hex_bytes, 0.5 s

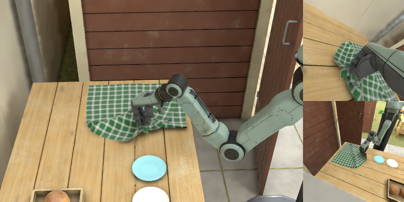R -44 1157 1324, -9 100 3, -88 -9 47, 0, tips 18 44 148, 28 60 150, 5 60 150, -16 59 145. Camera 1225, 0 62 78, 100 0 0

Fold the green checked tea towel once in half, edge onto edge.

596C1373063F843A48FFF800800800800800800800800800800800800
